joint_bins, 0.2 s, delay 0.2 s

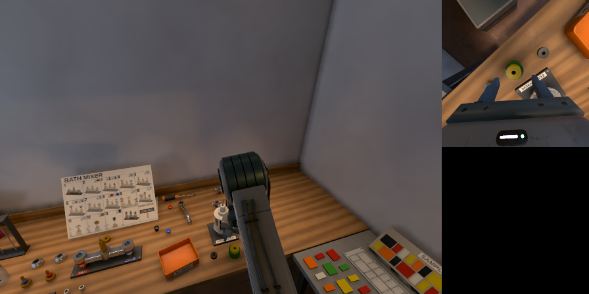R joints -7 46 -13 103 17 32 10, 575 -19 86, 1 0 -100, 45 89 1, 70. Torso joints 595. Base. Camera 14 135 838, 88 -15 -45, -16 -99 0

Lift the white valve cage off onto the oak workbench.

112 127 105 121 143 145 195 162 128 128 128 128
